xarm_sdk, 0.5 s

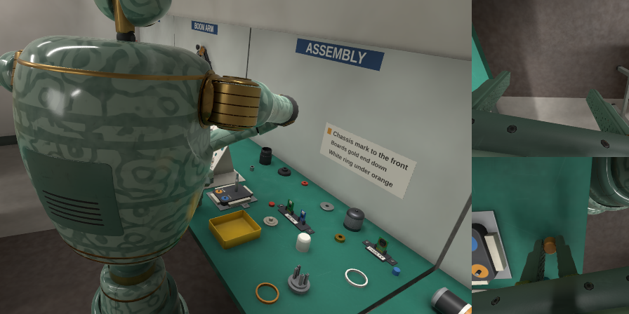R 261 -84 26, 1 -1 -100, -81 58 -1, 17. L 401 400 180, 0 1 -100, -42 91 1, 110. Base. Camera -535 -384 623, 88 19 -44, 25 -97 8
right.set_servo_cartesian([260.8, -83.8, 25.8, -179.5, -0.1, -125.6])
right.set_gripper_position(128)
left.set_servo_cartesian([400.9, 400.3, 180.4, 179.7, 0.1, -155.4])
left.set_gripper_position(850)
base.move(0.0, 0.0, 0.0)

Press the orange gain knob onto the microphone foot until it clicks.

right.set_servo_cartesian([321.8, -114.9, 65.9, -179.5, -0.1, -143.8])
right.set_gripper_position(58)
left.set_servo_cartesian([401.1, 400.1, 180.5, 179.7, 0.1, -155.4])
